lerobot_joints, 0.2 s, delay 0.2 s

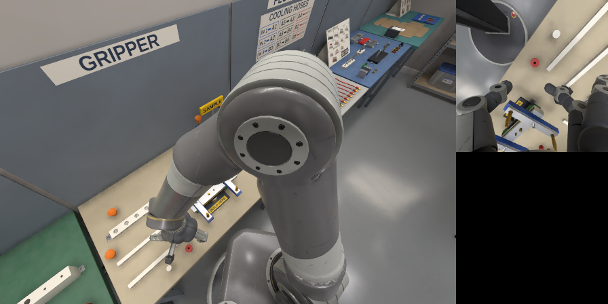R joints -50 21 30 138 -32 31 3, 137 346 988, 1 -1 -100, 2 100 -1, 64, tips 0 -52 176, 30 122 160, 0 36 178, -30 121 160. Torso joints 865. Base. Camera 12 169 1725, 59 10 -80, 17 -99 0
{"j1.pos": -49.8, "j2.pos": 20.6, "j3.pos": 30.0, "j4.pos": 137.5, "j5.pos": -31.8, "j6.pos": 31.1, "j7.pos": 3.1, "grip.pos": 42, "thumb_x.pos": 0.0, "thumb_y.pos": -51.7, "thumb_z.pos": 176.2, "index_x.pos": 30.3, "index_y.pos": 121.5, "index_z.pos": 159.9, "middle_x.pos": 0.0, "middle_y.pos": 35.8, "middle_z.pos": 178.1, "ring_x.pos": -30.3, "ring_y.pos": 121.4, "ring_z.pos": 160.0, "t1.pos": 864.5, "forward.pos": 0.0, "left.pos": 0.0, "turn_left.pos": 0.0}

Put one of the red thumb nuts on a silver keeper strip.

{"j1.pos": -61.8, "j2.pos": 32.9, "j3.pos": 21.1, "j4.pos": 136.4, "j5.pos": -47.6, "j6.pos": 19.4, "j7.pos": 4.8, "grip.pos": 29, "thumb_x.pos": 0.0, "thumb_y.pos": -38.2, "thumb_z.pos": 175.7, "index_x.pos": 30.3, "index_y.pos": 125.2, "index_z.pos": 156.3, "middle_x.pos": 0.0, "middle_y.pos": 29.3, "middle_z.pos": 177.5, "ring_x.pos": -30.3, "ring_y.pos": 124.4, "ring_z.pos": 157.0, "t1.pos": 864.7, "forward.pos": 0.0, "left.pos": 0.0, "turn_left.pos": 0.0}
